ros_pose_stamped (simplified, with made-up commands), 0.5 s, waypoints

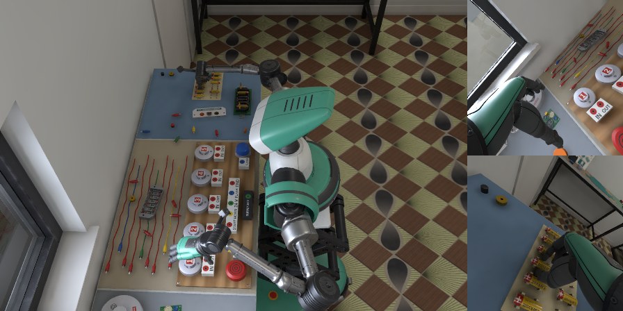R 464 -695 18, 9 0 -100, 0 -100 0, 10, tips 15 29 125, 15 64 125, 6 44 74, -10 40 66, -22 39 60. L 359 375 245, 0 0 -100, -97 26 0, 96, tips 15 12 123, 21 -106 124, 4 -106 125, -13 -107 122, -28 -104 102. Base. Camera 144 1052 1563, 6 -64 -77, -100 -6 -4
right_pose: {position: {x: 0.4637, y: -0.6946, z: 0.0178}, orientation: {x: 0.999, y: -0.001, z: 0.044, w: 0.000}}
right_gripper: {position: 0.0099}
right_thumb: {thumb_x: 0.0149, thumb_y: 0.0290, thumb_z: 0.1247}
right_index: {index_x: 0.0151, index_y: 0.0641, index_z: 0.1251}
right_middle: {middle_x: 0.0065, middle_y: 0.0438, middle_z: 0.0742}
right_ring: {ring_x: -0.0096, ring_y: 0.0397, ring_z: 0.0661}
right_little: {little_x: -0.0217, little_y: 0.0388, little_z: 0.0600}
left_pose: {position: {x: 0.3585, y: 0.3755, z: 0.2451}, orientation: {x: -0.610, y: 0.793, z: 0.000, w: 0.001}}
left_gripper: {position: 0.0960}
left_thumb: {thumb_x: 0.0151, thumb_y: 0.0120, thumb_z: 0.1231}
left_index: {index_x: 0.0211, index_y: -0.1057, index_z: 0.1242}
left_middle: {middle_x: 0.0040, middle_y: -0.1062, middle_z: 0.1253}
left_ring: {ring_x: -0.0125, ring_y: -0.1069, ring_z: 0.1215}
left_little: {little_x: -0.0281, little_y: -0.1044, little_z: 0.1022}
base: {forward: 0.0000, left: 0.0000, turn_left: 0.000}

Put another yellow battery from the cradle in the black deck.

right_pose: {position: {x: 0.4638, y: -0.6949, z: 0.0172}, orientation: {x: 0.999, y: -0.001, z: 0.043, w: 0.001}}
right_gripper: {position: 0.0000}
right_thumb: {thumb_x: 0.0149, thumb_y: 0.0350, thumb_z: 0.1238}
right_index: {index_x: 0.0159, index_y: 0.0563, index_z: 0.1253}
right_middle: {middle_x: 0.0057, middle_y: 0.0437, middle_z: 0.0745}
right_ring: {ring_x: -0.0096, ring_y: 0.0399, ring_z: 0.0659}
right_little: {little_x: -0.0215, little_y: 0.0387, little_z: 0.0600}
left_pose: {position: {x: 0.3586, y: 0.3751, z: 0.2451}, orientation: {x: -0.610, y: 0.793, z: 0.000, w: 0.001}}
base: {forward: 0.0001, left: 0.0001, turn_left: 0.000}
